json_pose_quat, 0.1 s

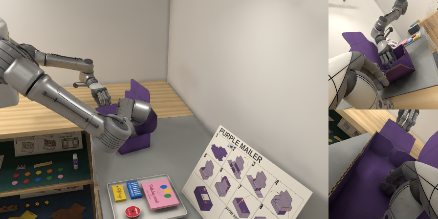R 591 -37 20, 0 0 -100, 15 99 0, 59, tips 13 13 134, 25 89 135, 6 89 135, -11 90 131. L 576 276 71, 8 -49 -87, -14 85 -50, 30, tips 15 -28 135, 25 -74 136, 6 -73 135, -11 -74 131. Base. Camera 4 -1250 817, 49 76 -43, 85 -52 3
{"right": {"position": [0.591, -0.037, 0.020], "rotation": [0.002, -0.074, -0.997, 0.000], "gripper": 0.059, "thumb": [0.013, 0.013, 0.134], "index": [0.025, 0.089, 0.135], "middle": [0.006, 0.089, 0.135], "ring": [-0.011, 0.090, 0.131]}, "left": {"position": [0.576, 0.276, 0.071], "rotation": [0.020, -0.079, 0.963, -0.258], "gripper": 0.030, "thumb": [0.015, -0.028, 0.135], "index": [0.025, -0.074, 0.136], "middle": [0.006, -0.073, 0.135], "ring": [-0.011, -0.074, 0.131]}, "base": [0.000, 0.000, 0.000]}

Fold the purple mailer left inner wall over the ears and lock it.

{"right": {"position": [0.590, -0.036, 0.011], "rotation": [0.001, -0.074, -0.997, 0.000], "gripper": 0.060, "thumb": [0.012, 0.013, 0.134], "middle": [0.006, 0.089, 0.136]}, "left": {"position": [0.575, 0.240, 0.085], "thumb": [0.015, -0.027, 0.135], "middle": [0.006, -0.074, 0.135]}}
